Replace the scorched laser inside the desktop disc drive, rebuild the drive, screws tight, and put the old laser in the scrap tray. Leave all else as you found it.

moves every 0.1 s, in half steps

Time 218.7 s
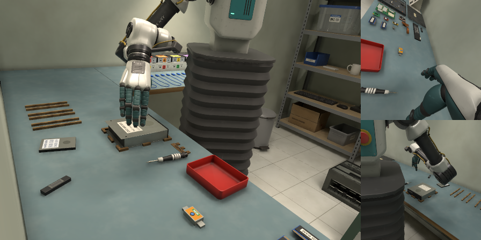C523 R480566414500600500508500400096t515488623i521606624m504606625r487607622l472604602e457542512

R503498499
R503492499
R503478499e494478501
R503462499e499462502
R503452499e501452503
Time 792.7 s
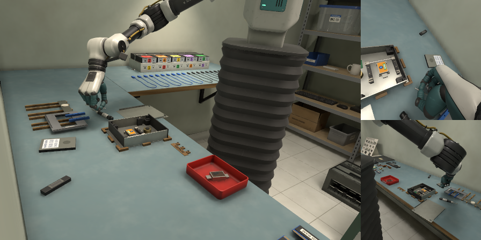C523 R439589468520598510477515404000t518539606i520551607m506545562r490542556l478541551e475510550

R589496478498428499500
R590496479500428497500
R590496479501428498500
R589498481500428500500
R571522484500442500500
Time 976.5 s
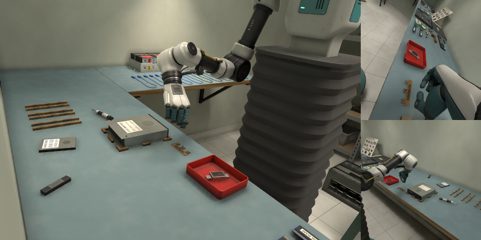C523 R508587441502600495530495405002t517535607i518559608m506544574r490540566l479539559e561548511

R520546480500494500500
R516564484
R509568493
R502546500
hold
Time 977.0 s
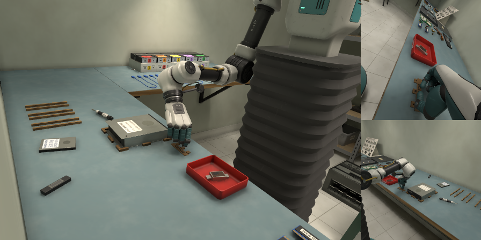C523 R510602438502600495533495406002t517535607i518559608m506544574r490540566l479539559e564548506

hold
hold
R508506499
R512512497
R510512497
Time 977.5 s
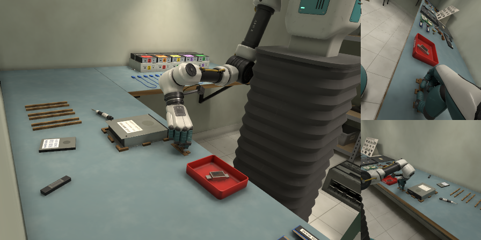C523 R512603438502600495533495406002t517535607i518559608m506544574r490540566l479539559e565548506

R504508498
R502506500
R502504500
hold
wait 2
Rt500504500i501495500
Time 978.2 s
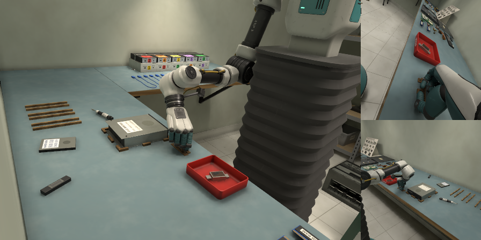C523 R512605438502600495533495406002t517535607i518559608m506544574r490540566l479539559e565549506

hold
Rt500504500i501495500
Ri500495500
Rt500499499i500499499
Rt500502498i500497498m500500498r500501498l500500499
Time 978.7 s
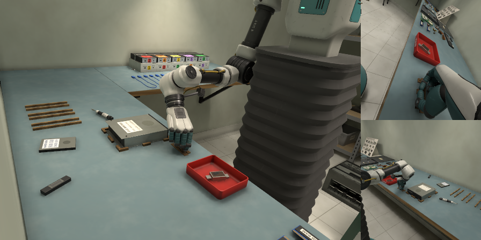C523 R512605438502600495533495406000t517538607i519554609m507544574r490540566l479539559e565549506

Rt501503497i501497497m500500497r500500497l501500497
Ri501497498m500500497r500500497
Rt500502499m500500497r500500497l501501497
Rt500501500i500498500m500500497r500500497
Rm500500497r500501498l500501498
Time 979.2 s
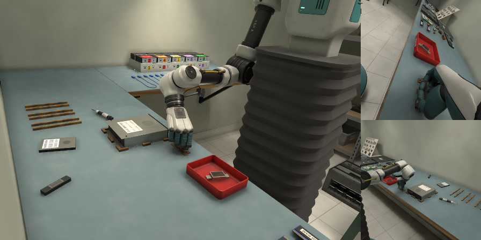C523 R512605438502600495533495406000t518538606i519553607m507544569r490540562l479540555e565549506

Rl501499500
Rl501499499
Rt500502499
Rl501499499
Rl501499500
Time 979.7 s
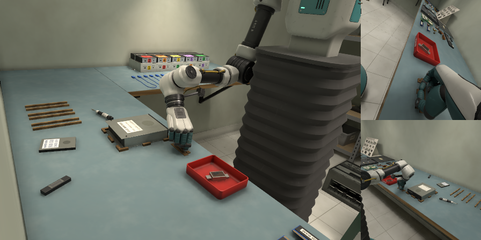C523 R512605438502600495533495406000t518538606i519553608m507544568r490541561l480538554e565549506

hold
hold
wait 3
R500498498
R500496498
R500494498
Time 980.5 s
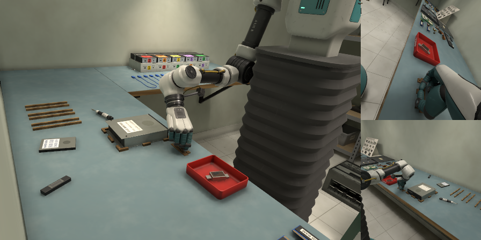C523 R512605438502600495533495406000t518538606i519553608m507544568r490541561l480538554e565549506

R498494498
R498494498
hold
R500492500
R500488498
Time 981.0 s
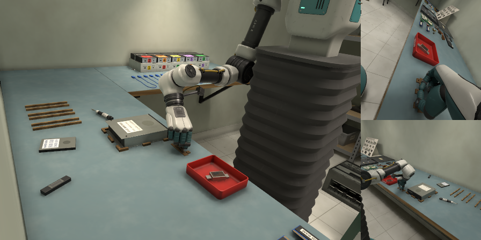C523 R511604438502600495533495406000t518538606i519553608m507544568r490541561l480538554e565548506

R500486498
R502486498
R502488500
hold
hold
hold
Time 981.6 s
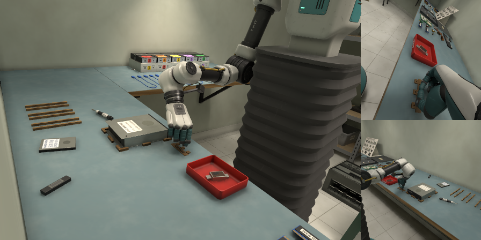C523 R511602438502600495533495406000t517539606i519553608m507544568r490541561l480538554e564548506

R502498498492504499500
R502498500482510498500
R502500502478514497500
R502500502478514495500
R502500500478514495500
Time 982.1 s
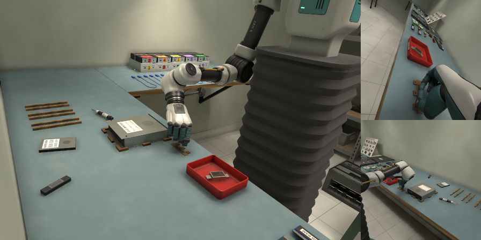C523 R511602438503598481524481405000t517539606i519553608m507544568r490541561l480538554e565549514

R502498500478514497500
R502500500478514497500
R502500500480514498500
R502502500488510497500
R502502500
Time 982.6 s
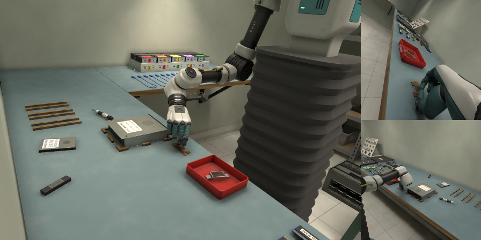C523 R511602437503594465512465407000t517539606i519553608m507544568r490541561l480538554e567549522

hold
R502500498
hold
hold
R500500500
hold
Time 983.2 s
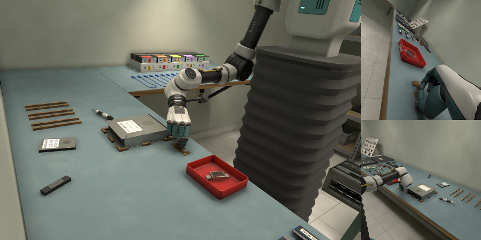C523 R511603437503593464512464407000t517539606i519553608m507544568r490541561l480538554e567549522

R500500498
R500500498
hold
hold
R502498500
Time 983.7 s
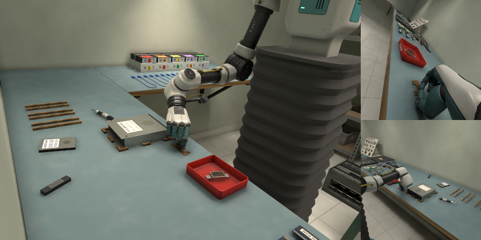C523 R511604437503593464512464407000t518539605i519553608m507544568r490541561l480538554e567549522

hold
R502498500
R502498500
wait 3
R502500498
hold
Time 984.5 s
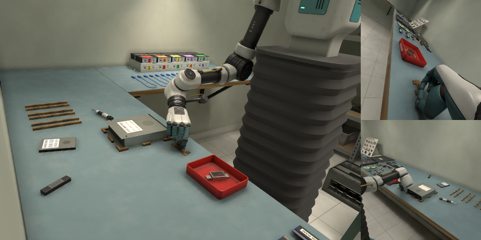C523 R511604438503593465512464407000t517539605i519553608m507544568r490541561l480538554e567549522

hold
hold
hold
hold
R500500498
hold
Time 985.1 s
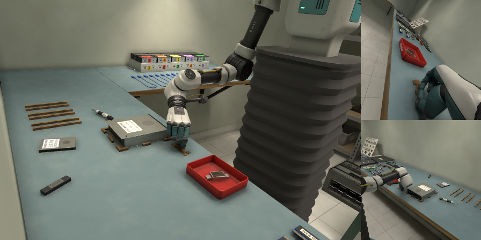C523 R511604438503593465512465407000t518539605i519553608m507544568r490541561l480538554e567549522

hold
R500500496506500503500
R501500494514500504500
hold
R500498496504500500500
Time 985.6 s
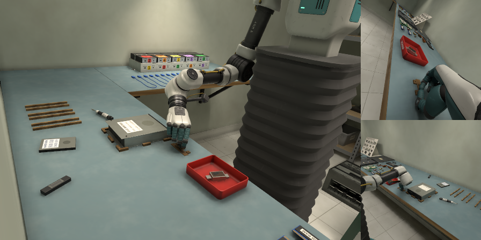C523 R511604437501595470512470405000t518539605i519553608m507544568r490541561l480538554e568549519

hold
hold
hold
Rl500499500
R500498500l500499500
